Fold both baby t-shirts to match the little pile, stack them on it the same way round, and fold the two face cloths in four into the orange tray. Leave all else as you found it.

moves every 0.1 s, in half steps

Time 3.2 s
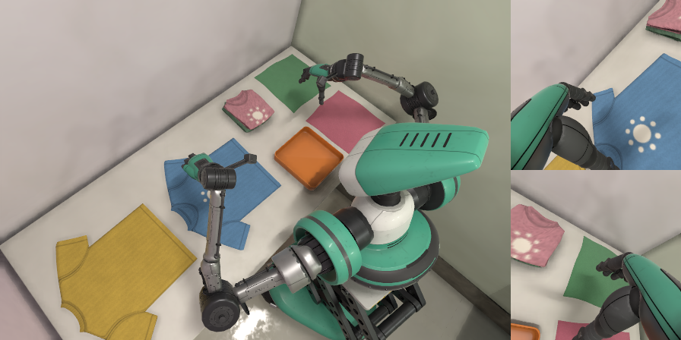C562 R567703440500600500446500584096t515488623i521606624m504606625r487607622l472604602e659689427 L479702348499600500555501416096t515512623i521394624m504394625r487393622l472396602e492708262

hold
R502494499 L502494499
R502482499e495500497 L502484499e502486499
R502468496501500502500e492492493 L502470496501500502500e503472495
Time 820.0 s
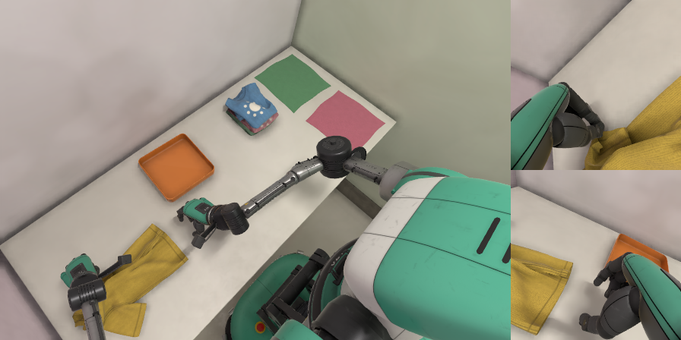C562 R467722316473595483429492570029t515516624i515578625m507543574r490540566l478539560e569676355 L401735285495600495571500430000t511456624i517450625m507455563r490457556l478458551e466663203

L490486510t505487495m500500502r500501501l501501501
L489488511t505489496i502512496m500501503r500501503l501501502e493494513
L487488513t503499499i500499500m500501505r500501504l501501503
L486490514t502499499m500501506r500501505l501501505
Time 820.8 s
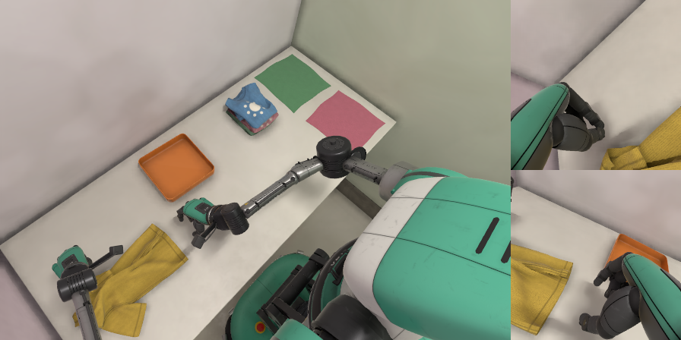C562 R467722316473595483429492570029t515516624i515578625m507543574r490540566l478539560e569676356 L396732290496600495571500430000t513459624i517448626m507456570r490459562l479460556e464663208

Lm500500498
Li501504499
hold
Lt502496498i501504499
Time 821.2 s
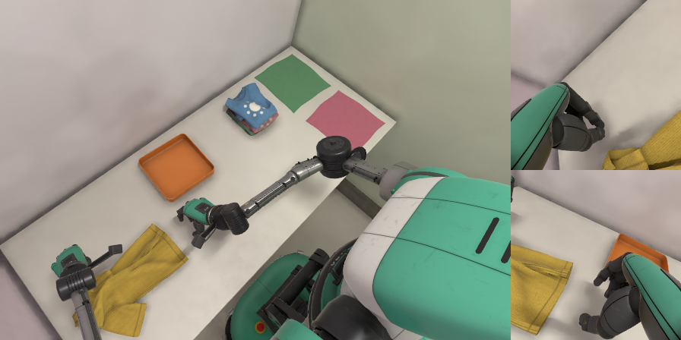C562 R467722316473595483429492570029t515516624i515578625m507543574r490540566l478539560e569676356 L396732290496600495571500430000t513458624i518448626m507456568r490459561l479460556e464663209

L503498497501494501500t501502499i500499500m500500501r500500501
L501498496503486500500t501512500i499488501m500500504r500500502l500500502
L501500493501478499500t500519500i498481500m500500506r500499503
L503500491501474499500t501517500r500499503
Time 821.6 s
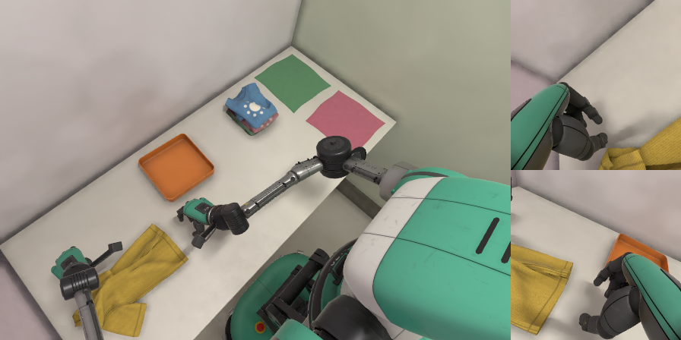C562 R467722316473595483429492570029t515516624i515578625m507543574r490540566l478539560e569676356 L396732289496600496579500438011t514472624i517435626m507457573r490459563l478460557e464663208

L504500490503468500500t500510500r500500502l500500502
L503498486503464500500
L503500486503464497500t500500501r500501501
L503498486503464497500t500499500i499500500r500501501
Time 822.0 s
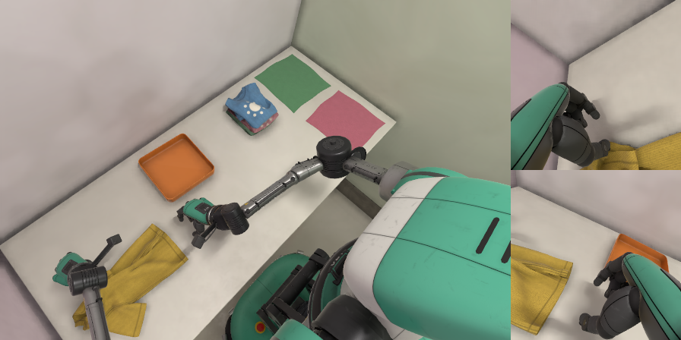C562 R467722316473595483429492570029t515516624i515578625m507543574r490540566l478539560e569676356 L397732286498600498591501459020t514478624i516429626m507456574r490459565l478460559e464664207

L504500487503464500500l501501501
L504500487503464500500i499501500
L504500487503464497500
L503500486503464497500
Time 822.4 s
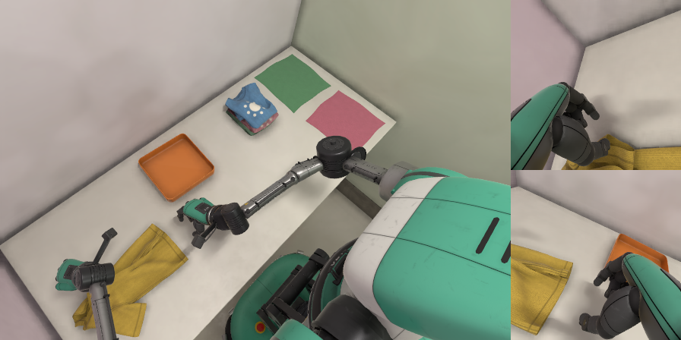C562 R467722316473595483429492570029t515516624i515578625m507543574r490540566l478539560e569676356 L398732284499600500599501484019t515477624i515430626m507456574r490460566l479461560e465665207

L505502486501464499500
L505504483500464500500
L505506483500462500500
L505510483500462500500e499506516
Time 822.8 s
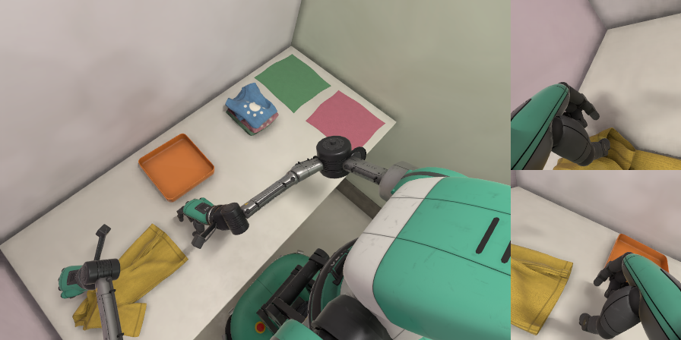C562 R467722316473595483429492570029t515516624i515578625m507543574r490540566l478539560e569676356 L399733280500600501599500511019t515477624i515430626m507456574r490460566l479461560e465667209

L504514487499464501500
L501514490497466500500
L503520494499474496500
L500520497500484494500
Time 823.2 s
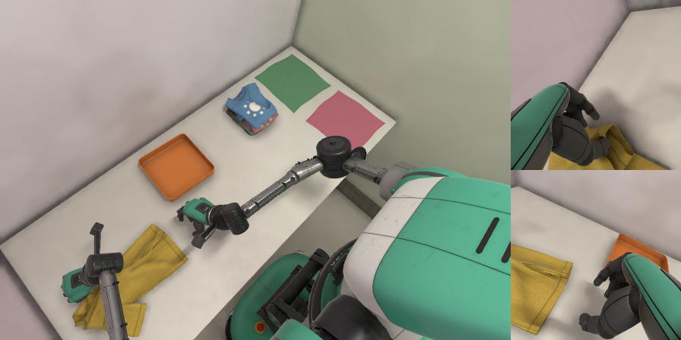C562 R467722316473595483429492570029t515516624i515578625m507543574r490540566l478539560e569676356 L399737278501600501595499532019t515477624i515430626m507456574r490460566l479461560e465669213

L500524500503490494500
L499524499501492496500
L500522500501494496500
L500518500
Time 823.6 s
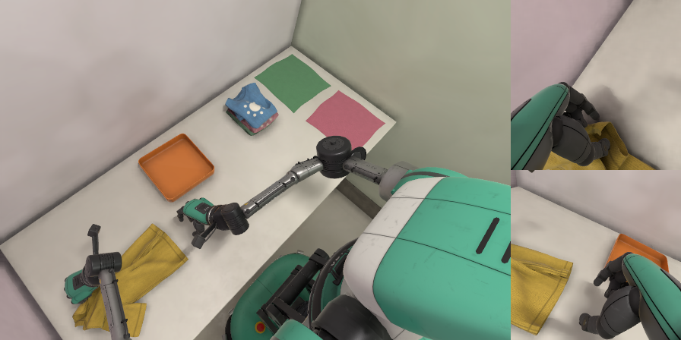C562 R467722316473595483429492570029t515516624i515578625m507543574r490540566l478539560e569676355 L399741278504600502593496536019t515477624i515430626m507456574r490460566l479461560e466671216

hold
L500504500500500500500
hold
Lt501499501
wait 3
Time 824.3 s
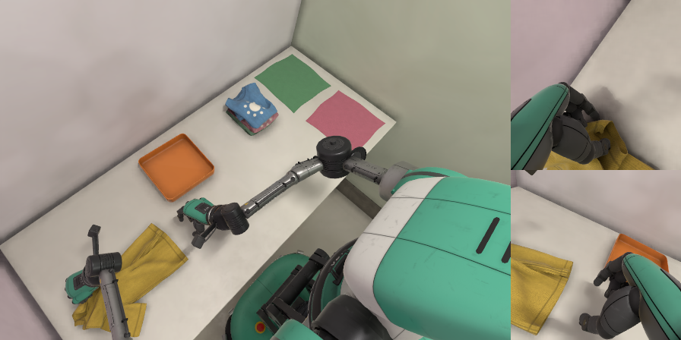C562 R467722316473595483429492570029t515516624i515578625m507543574r490540566l478539560e569676355 L399742279504600502593495536018t515476625i515430626m507456574r490460566l479461560e466672217

hold
Lt500495499i500504499
Lt500493499i500507499
Li500506500
Lt500495500
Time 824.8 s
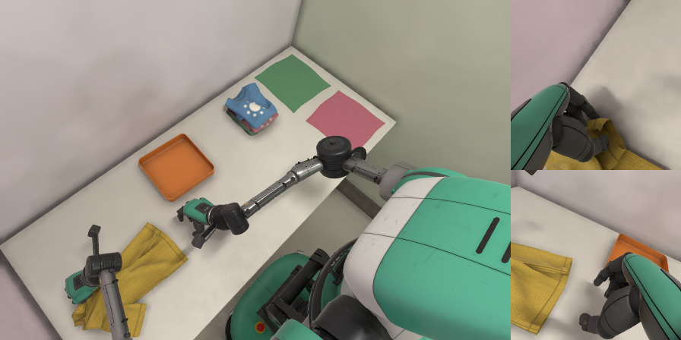C562 R467722316473595483429492570029t515516624i515578625m507543574r490540566l478539560e569676356 L399742278504600502593495536009t515470624i515435625m507456574r490460566l479461560e466672217

Li501504500
Lt500497500i501505500
Lt500496500i501505500
Lt499495500i500505500
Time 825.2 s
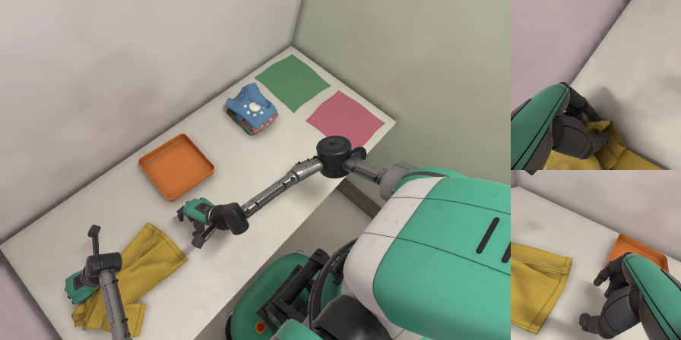C562 R467722316473595483429492570029t515516624i515578625m507543574r490540566l478539560e569676356 L399742278504600502593495536003t516467625i516440626m507456574r490460566l479461560e466672217

Li500505500
Lt499495500i500505500
Lt500495500i501505500
Lt500494500i501506500
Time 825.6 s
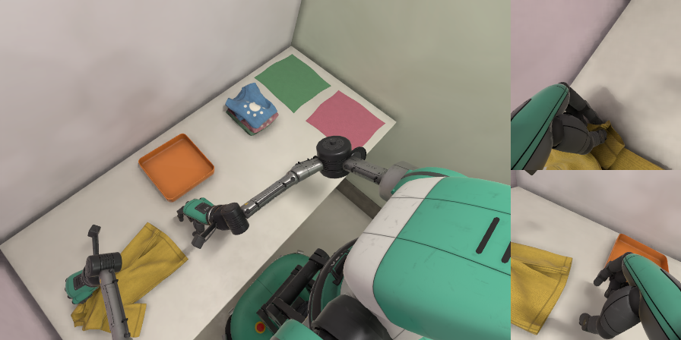C562 R467722316473595483429492570029t515516624i515578625m507543574r490540566l478539560e569676356 L399742278504600502593495536000t515462625i516445626m507456574r490460566l479461560e466672217

Lt500494500i501506499
Lt500492499i501507498
Li500503499
Lt501485495i502513496m500500499r500500499l500500499
Lt503474489i505525489m500500497r500500497l500500498
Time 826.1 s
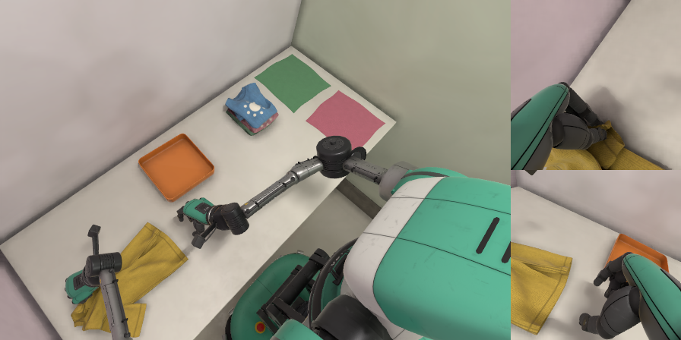C562 R467722316473595483429492570029t515516624i515578625m507543574r490540566l478539560e569676356 L399742279504600502593495536000t514461626i516447626m507456574r490460565l479461559e466672217

Lt505465482i507534482l501500497
Lm500500497r500500497
Lm500500497r500500497l501499497
Lm500500497r500500497
Lm500500497r500500497l500500498
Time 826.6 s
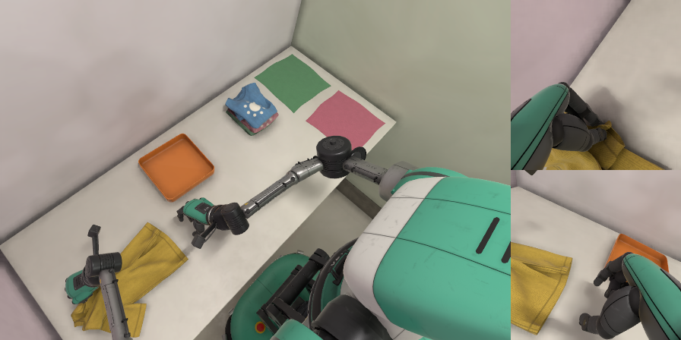C562 R467722316473595483429492570029t515516624i515578625m507543574r490540566l478539560e569676356 L399742278504600502593495537000t515462626i517448626m507456569r490460561l479460555e466672217

Lm500500497r500500497l500500498
Lm500500497l500500498
Lm500500497r500499498l500499498
Lm500500497l500499498
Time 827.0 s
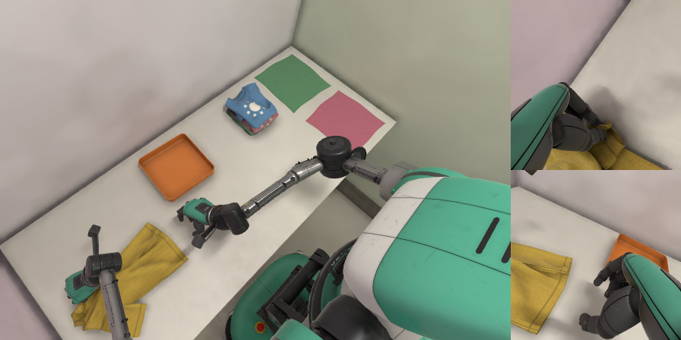C562 R467722316473595483429492570029t515516624i515578625m507543574r490540566l478539560e569676356 L399742278504600502593495537000t515462625i517448626m507456566r491460558l479460553e466672217

Lr499499498
Lm500499498r499499499l500499499
hold
Lr500498499l500499499
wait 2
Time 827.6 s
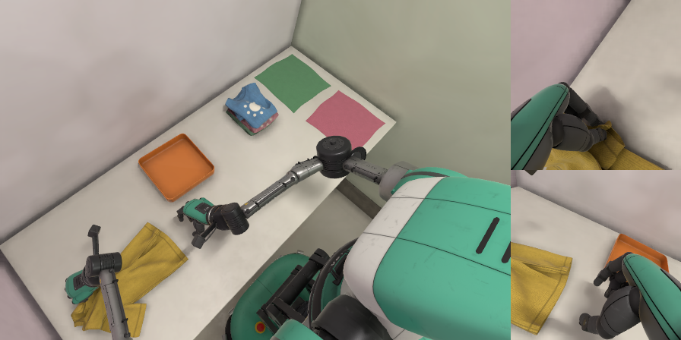C562 R467722316473595483429492570029t515516624i515578625m507543574r490540566l478539560e569676356 L399742278504600502593495536000t515462625i517448626m507455563r490457556l478458551e466672217

L500494500
L499490501
L496484501
L496480504
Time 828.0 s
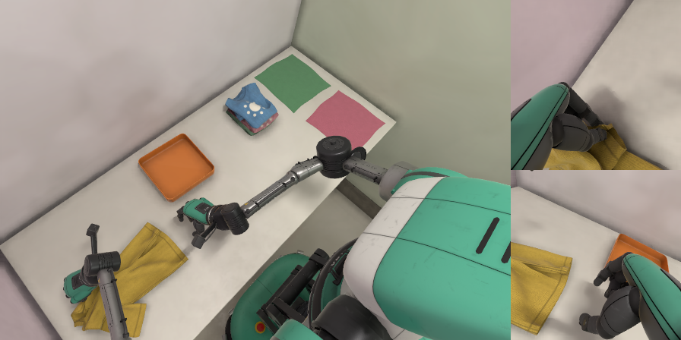C562 R467722316473595483429492570029t515516624i515578625m507543574r490540566l478539560e569676356 L399740279504600502593495536000t515462625i517448626m507455563r490457556l478458551e466671217

L493478507
L492478509
L490482510
L489484509500502500500
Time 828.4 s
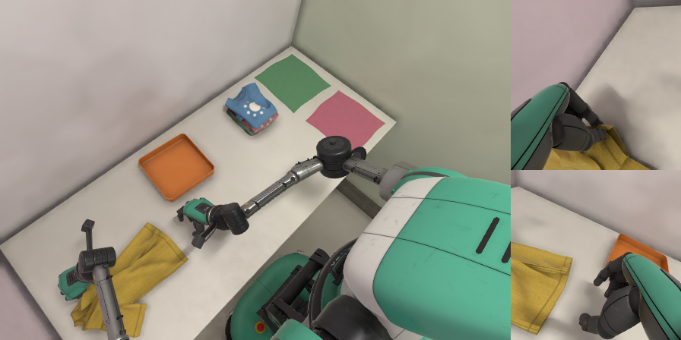C562 R467722316473595483429492570029t515516624i515578625m507543574r490540566l478539560e569676356 L397736280504600502593495536000t515462625i517448626m507455563r490457556l478458551e465670218

L487486510500506500500
L486486511500510500500
L486488514500510500500
L485490516500510500500
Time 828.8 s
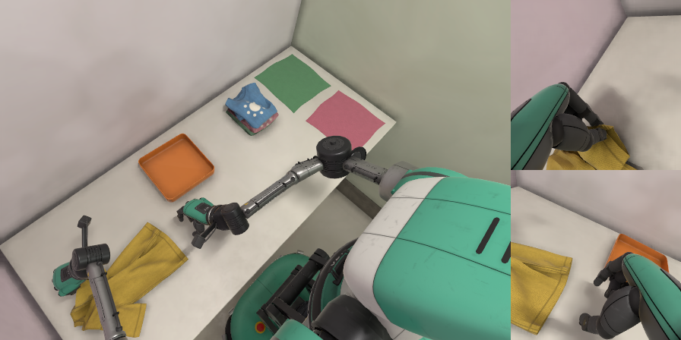C562 R467722316473595483429492570029t515516624i515578625m507543574r490540566l478539560e569676356 L394734283505600502595495531000t515462625i517448626m507455563r490457556l478458551e464669220

L485490516500510500500
L486492514500510500500
L489494511500508500500
L492498509500506500500
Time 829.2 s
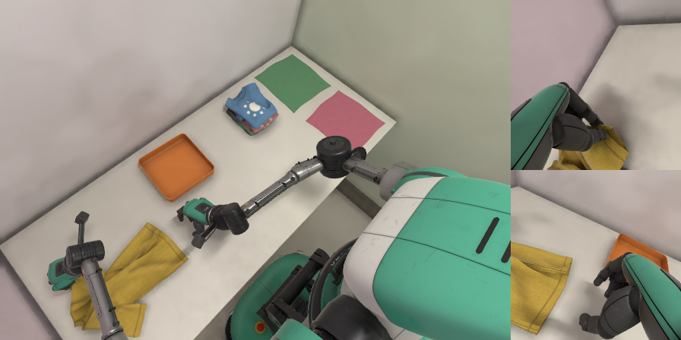C562 R467722316473595483429492570029t515516624i515578625m507543574r490540566l478539560e569676356 L391732285505600501597495525000t515462625i517448626m507455563r490457556l478458551e464669223

L494498506
hold
hold
hold
L497500503500504503500
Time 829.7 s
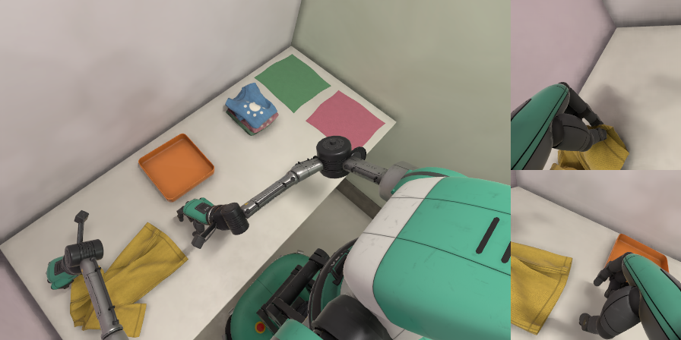C562 R467722316473595483429492570029t515516624i515578625m507543574r490540566l478539560e569676356 L391732286505600501597495524000t515462625i517448626m507455563r490457556l478458551e464669224

L494502509500508503500
L492504511500512506500
L489502514499514507500
L487504516499516510500
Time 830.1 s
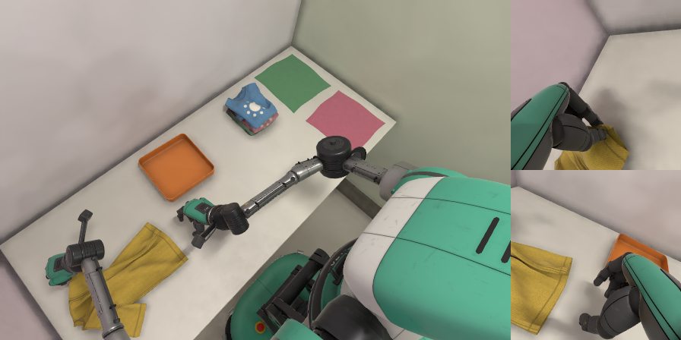C562 R467722316473595483429492570029t515516624i515578625m507543574r490540566l478539560e569676356 L388733288501600500599499515000t515462625i517448626m507455563r490457556l478458551e464669224

L485504519499518510500
L486506520500520511500e497496506
L485504521500520511500
L485506519502518510500
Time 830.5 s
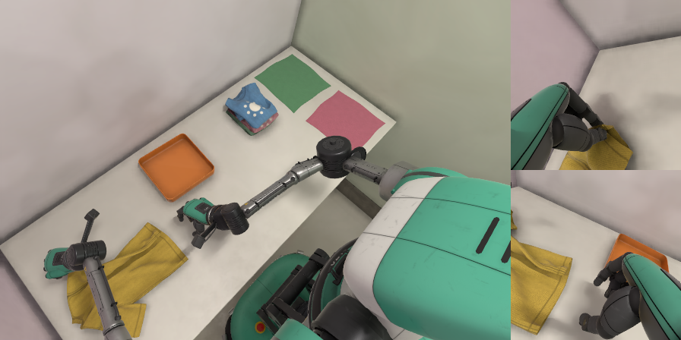C562 R467722316473595483429492570029t515516624i515578625m507543574r490540566l478539560e569676356 L385734292494600500600506501000t515462626i516448626m507455563r490457556l478458551e464669226

L485506519502520510500
L485506516502520510500
L486506517502520510500
L486506517502518510500
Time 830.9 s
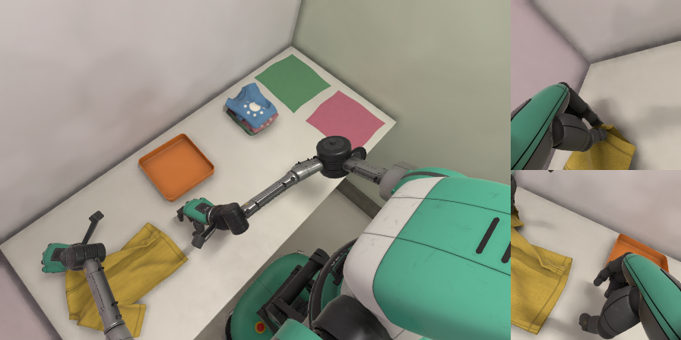C562 R467722316473595483429492570029t515516624i515578625m507543574r490540566l478539560e569676356 L381736296487599502598513488000t515462626i516448626m507455563r490457556l478458551e464669227

L489506517501516507500
L490506513501514507500
L493504510501510504500
L496502504501506504500
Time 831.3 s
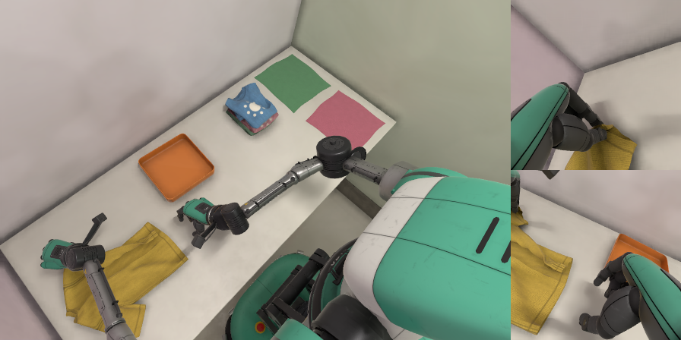C562 R467722316473595483429492570029t515516624i515578625m507543574r490540566l478539560e569676356 L379737298484599503596516479000t515462626i516448626m507455563r490457556l478458551e464670229

L499498501
hold
hold
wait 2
B505500500
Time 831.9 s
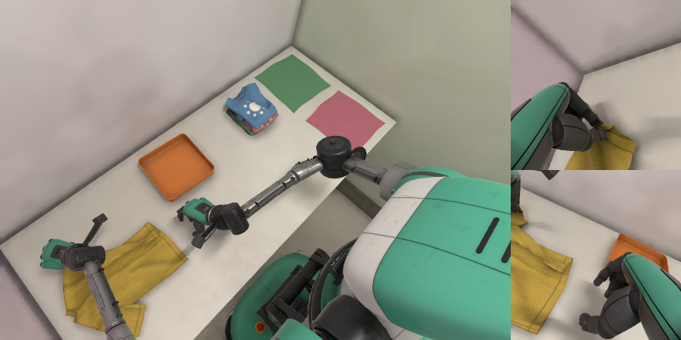C562 R467722316473595483429492570029t515516624i515578625m507543574r490540566l478539560e569676356 L379737299483598504596518479000t515462626i516448626m507455563r490457556l478458551e464670229

B514500500
B523500500
L494506506499500499500 B528500499
B530500499
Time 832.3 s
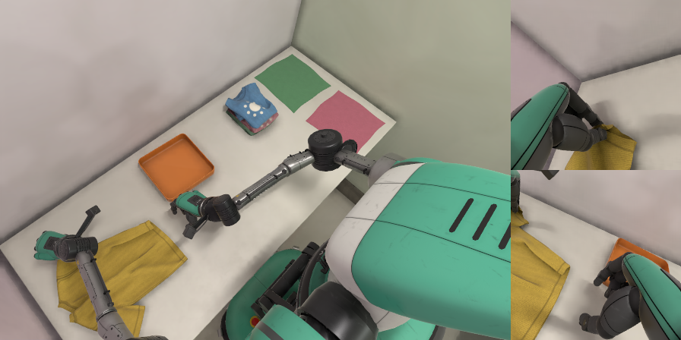C562 R460723323473595483429493570029t515516624i515578625m507543574r490540566l478539560e563676361 L372737306483599504596517479000t515462625i516448626m507455563r490457556l478458551e459670234

R500500500 B527499499
L503496497 B519499500
B509500500
hold
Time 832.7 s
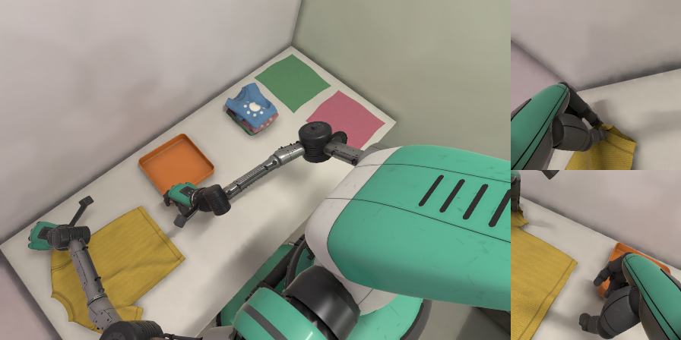C562 R455723328473595483429493570029t515516624i515578625m507543574r490540566l478539560e558676367 L367737311483599503596517479000t515462625i516448626m507455563r490457556l478458551e453670241

hold
hold
hold
hold
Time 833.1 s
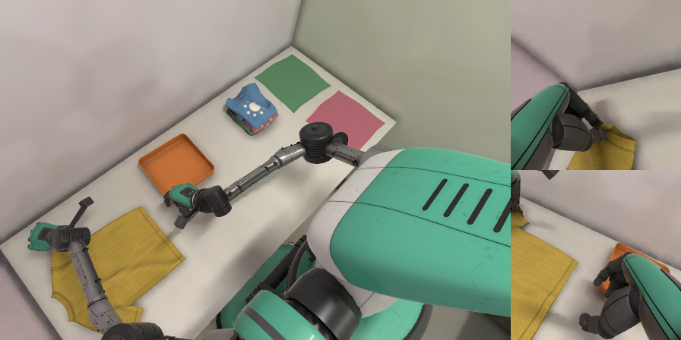C562 R455723327473595483429493570029t515516624i515578625m507543574r490540566l478539560e558676367 L368737310483599504596517479000t515462625i516448626m507455563r490457556l478458551e453670240

hold
hold
R499500501 L504492496
R492502506 L506486494499502501500
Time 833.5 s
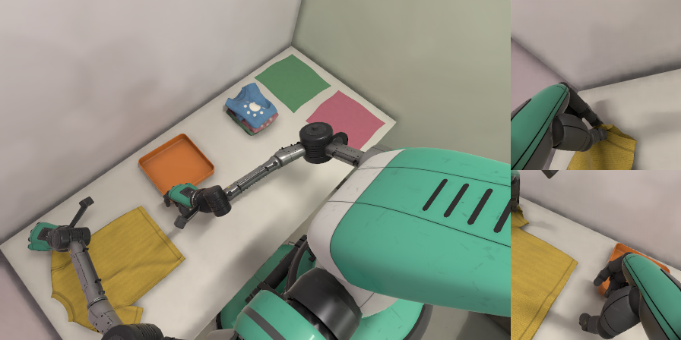C562 R455723327473595483429492570029t515516624i515578625m507543574r490540566l478539560e557676367 L368736310483598504596517479000t515462625i516448626m507455563r490457556l478458551e453670240

R486504509 L507480490497504503500
R485504510499500501500 L511478489499506504500
R483504512 L515474484499506504500
R482506513499498501500 L518472481499508504500
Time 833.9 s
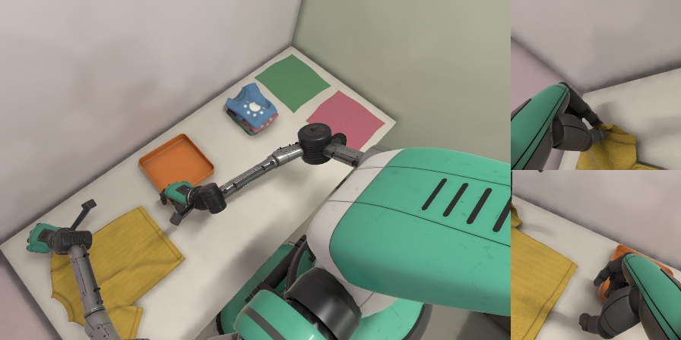C562 R451724329473595482429493570029t515516624i515578625m507543574r490540566l478539560e556676366 L370731307480598503595520475000t515462625i516448626m507455563r490457556l478458551e452669233

R479504513499498501500 L520472480497508506500
R478504514499500501500 L521474478497508506500
R478502512497500500500 L522476480497508506500
R478504512497500500500 L522476477497510506500
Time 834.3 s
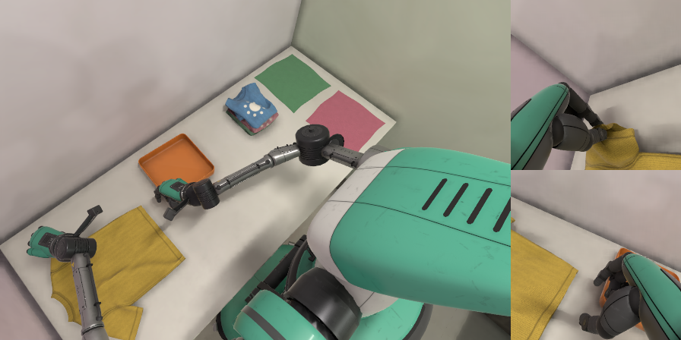C562 R447725332473594480428494570029t515516624i515578625m507543574r490540566l478539560e554676364 L375726303476597502592524469000t515462625i516448626m507455563r490457556l478458551e452666224

R479502513 L524480476499510507500
R479502513499500501500 L525482474499508507500
R480502512 L527486476499508507500
R483502512497500500500 L527490473499508507500
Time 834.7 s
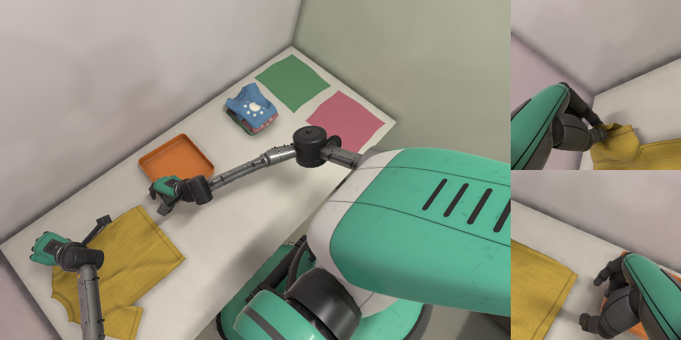C562 R442726334473594479428495570029t515516624i515578625m507543574r490540566l478539560e552675363 L380722298470595503588529463000t515462625i516448626m507455563r490457556l478458551e454663215

R485502510e490492499 L527494473499508507500
R485502510497500500500e491492497 L528494471499510507500
R486504509e493496496 L528496471499510507500
R487504510497500503500e494498494 L528496471499508507500
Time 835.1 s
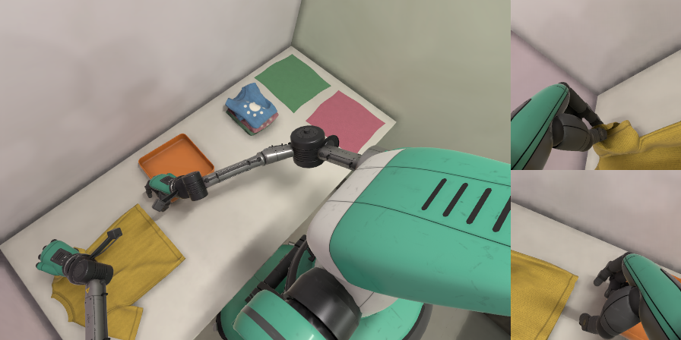C562 R439726336473594478428496570029t515516624i515578625m507543574r490540566l478539560e550674362 L385721293465594504584533457000t515462625i516448626m507455563r490457556l478458551e456659206

R489504509 L528502471499508507500
R487502507497500500500 L528502471500510508500
R487504507 L528510471502510507500
R487504507497500500500 L528512471502508507500
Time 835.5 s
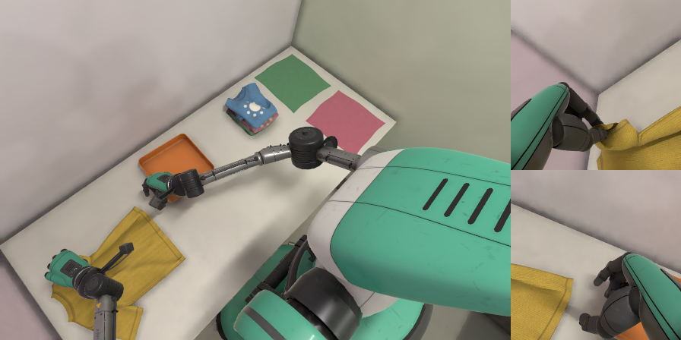C562 R436727337473593476428497569029t515516624i515578625m507543574r490540566l478539560e549673360 L391722287460592507579538452000t515462625i516448626m507455563r490457556l478458551e459655200

R489504506 L527514473500508506500
R489502506497502500500 L525514474500510506500
R490502504 L524516476502508507500
R492502503497500500500 L524520476502506507500
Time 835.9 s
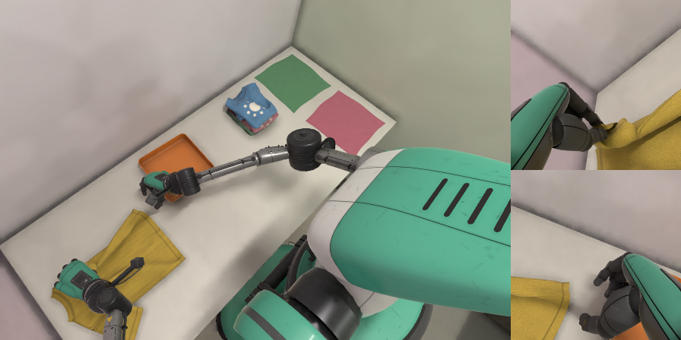C562 R434728338473593474429499570029t515516624i515578625m507543574r490540566l478539560e547673359 L396725282456589509574542448000t515462625i516448626m507455563r490457556l478458551e461651195

R493504502 L521522478502506507500
R494504500 L517522483500506506500
R496504499 L513520487500506506500
R497502500499500499500 L510516490
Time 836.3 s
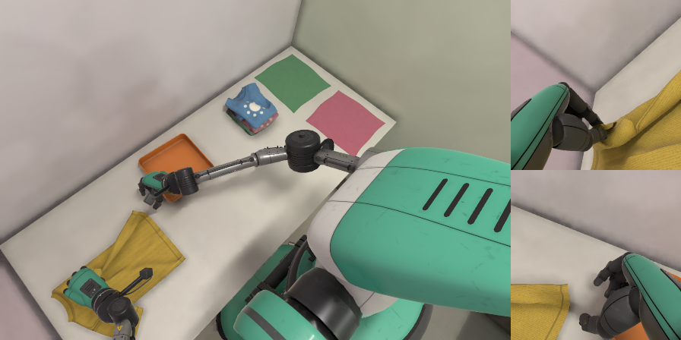C562 R433729338473593474428499570029t515516624i515578625m507543574r490540566l478539560e546673358 L399730279453587511570545445000t515462625i516448626m507455563r490457556l478458551e462651193

L506508494
L503502497
hold
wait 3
R499500499t500504500i500497500 L496496504
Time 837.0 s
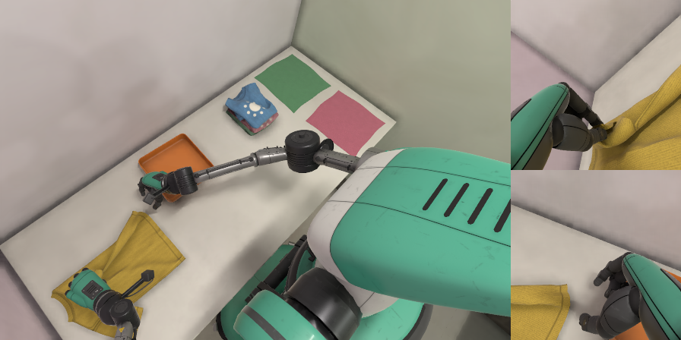C562 R433729338474593473428500570029t515516624i515578625m507543574r490540566l478539560e546673357 L400730279453587511570545445000t515461625i516448626m507455563r490457556l478458551e462651193

R497500497t500506500i500495500 L490492510499498499500
R494502494i500495500 L485488516499496496500
R493502496t500504500i500495500 L483486520500494494500
R490502493t500506499i500494499m500500499l501500499 L479484524500494494500
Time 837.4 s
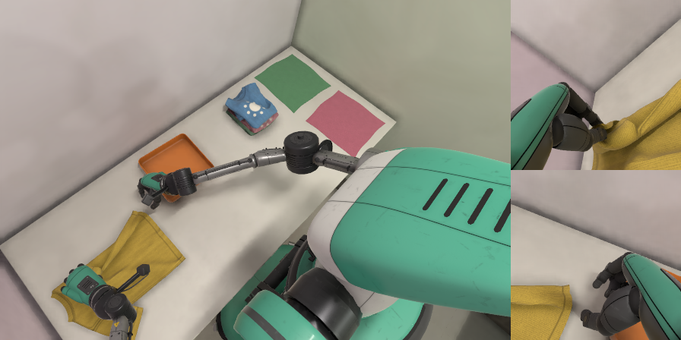C562 R432730338474593473428500570021t515522624i515572625m507543574r490540566l478539560e545673356 L397728281455589510573543446000t515461625i516448626m507455563r490457556l478458551e461652195

R490502493499500501500t500501500i500498500m499500500l501500500 L476484524498494493500
R489504492t500504499i500495499e491496492 L475486526498494493500
R489506492t500498500i500501500e487490493 L476490527498494493500
R489504492500500503500e484488493 L475494526498494493500
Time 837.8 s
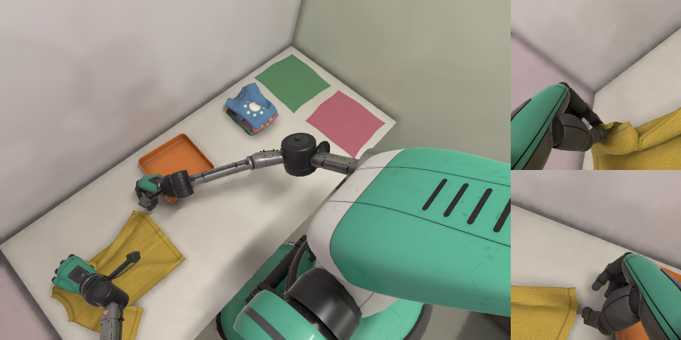C562 R430731336473592472428500570015t516525624i515568625m506543574r490540566l479539559e542672354 L392726286459591507577539449000t515462625i516448626m507455563r490457556l478458551e459655198

R487504493e487490490 L473496527498494493500
R486508492e486494483 L473498527500492494500e486514531
R486510489 L473500527501492493500
R484510490499500501500 L473500527500492492500
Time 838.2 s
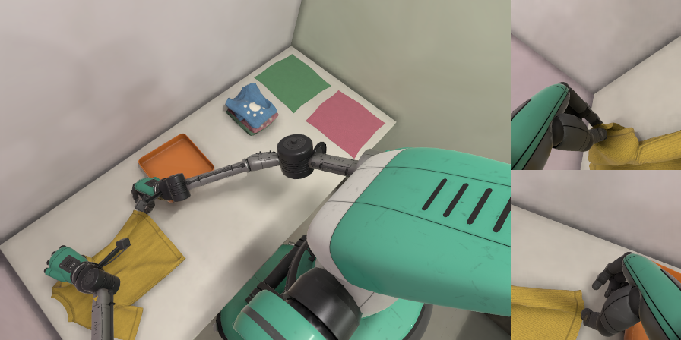C562 R427732334472592472428500570019t515523624i515570625m506543574r490540566l479539559e540671351 L386726291463593505581535453000t515462625i516448626m507455563r490457556l478458551e457659205

R486510489 L476504527500494492500
R489512492 L475504526498494493500
R490512493499502501500 L475504526498492493500
R493514496 L475506526501492493500
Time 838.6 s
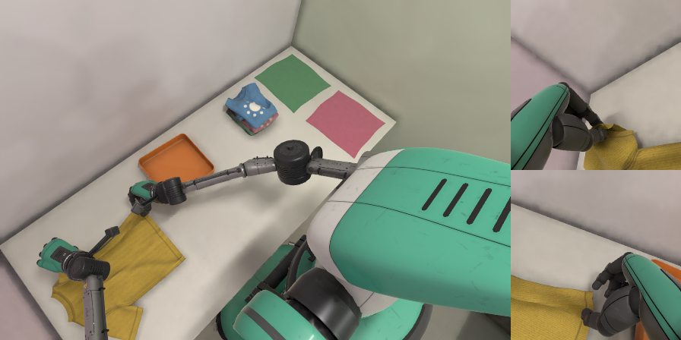C562 R424735332472592471428500570019t515523624i515570625m506543574r490540566l479539559e537671346 L381727297469595503586529457000t515462625i516448626m507455563r490457556l478458551e454662212

R493514496499500501500 L476510524501494493500
R494514497 L476512522501494496500
R494512497500500503500 L480512520501494496500
R497510500 L485510516
